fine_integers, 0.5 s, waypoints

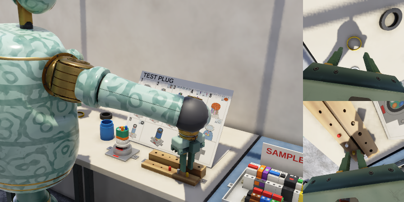R 426 -323 51, 0 0 -100, 99 -17 0, 21. L 444 397 76, 0 1 -100, -19 -98 -1, 64. Base. Camera -456 -1060 748, 64 67 -37, 73 -69 2
42601,-32276,5135,-24028,-20205,-66,2078,44386,39742,7600,-31174,3012,83,6371,0,0,0

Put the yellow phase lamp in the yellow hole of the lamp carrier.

42658,-32284,3014,-24060,-20204,-63,2078,44398,39751,7586,-31175,3014,86,6371,-4,25,-5
